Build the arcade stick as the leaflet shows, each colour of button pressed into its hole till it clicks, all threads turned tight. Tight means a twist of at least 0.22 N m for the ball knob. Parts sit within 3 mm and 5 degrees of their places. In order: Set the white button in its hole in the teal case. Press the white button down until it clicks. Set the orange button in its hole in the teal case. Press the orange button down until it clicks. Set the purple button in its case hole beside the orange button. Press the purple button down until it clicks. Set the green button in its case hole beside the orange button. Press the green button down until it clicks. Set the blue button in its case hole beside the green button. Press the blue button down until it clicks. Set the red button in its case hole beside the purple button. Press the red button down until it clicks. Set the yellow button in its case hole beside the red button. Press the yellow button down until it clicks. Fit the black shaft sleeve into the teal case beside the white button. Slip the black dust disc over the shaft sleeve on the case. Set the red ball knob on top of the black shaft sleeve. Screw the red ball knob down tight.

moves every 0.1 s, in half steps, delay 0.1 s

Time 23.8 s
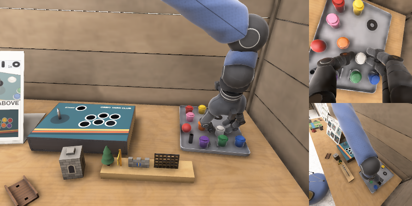C528 R561603402511590542598484510030t500474677i515526678m485526678e462466386

Rt500512496i500491498m500491498
R499494498t500512496
R495466497t500508497m500490497
R485436500t500504499i500499500m500492498e473472508
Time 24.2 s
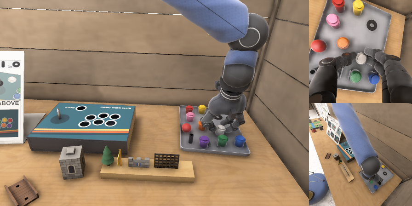C528 R561601402511590542598484510020t500479675i515518676m485526678e460465386

R460422505500502500500t500501501i500502501m500494499e450458514
R436422508t500500501i500504501m500495499
R416430511t500499500i500504501m500496499
R410442511500502500500m500497499
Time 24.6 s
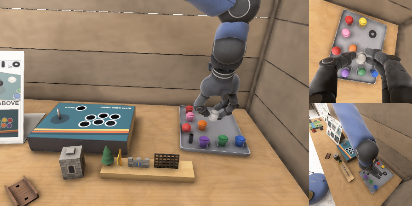C528 R549585404512590542598483509024t500477676i515521677m485525678e445456390

R399460512501504502500i500503501
R393476512t500500501
R392490514
R392496514500502500500t500501500e396482500
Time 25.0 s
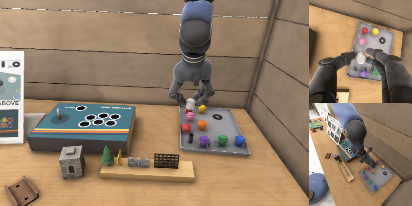C528 R527579407512590542598483507027t500475677i515523678m485525678e422451392

R392500514500504500500e397482496
R389500513m500498500
R391500512498502501500
R391500512498502501500t500501500m500499500
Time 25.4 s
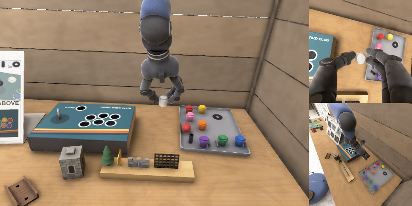C528 R504579410513590541599483505026t500475677i515523678m485525678e399447390

R391498512500504500500e392488477
R391500512
R391500512500502500500
R394500514498502501500
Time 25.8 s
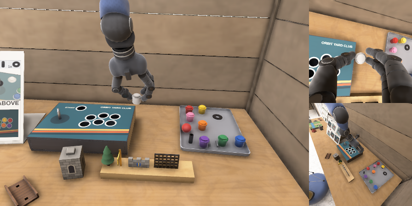C528 R481579413514590541599483502027t500475677i515523678m485525678e375445384

R392500514498502501500e397490459
R391498512500504500500e397486452
R391498512
R392500514500502500500
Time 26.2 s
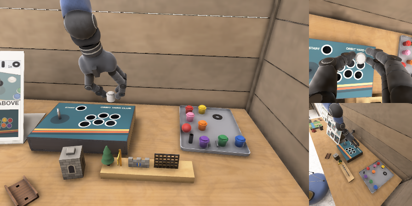C528 R458579416515590541599484500027t500475677i515523678m485525678e352443374

R392504514500502500500
R398510512500502500500e411506442
R417524509500502500500e433512455
R443534506
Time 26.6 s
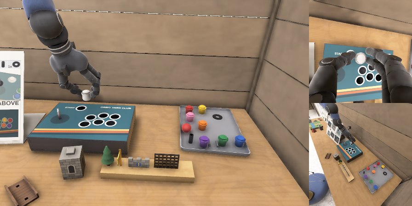C528 R437581419515590540599484499027t500475677i515523678m485525678e334444362

R473526501
R491510498
hold
hold
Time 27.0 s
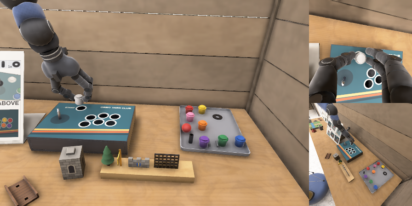C528 R433585420515590540599484499027t500475677i515523678m485525678e331447360

hold
hold
hold
R501498498
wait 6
R502510499
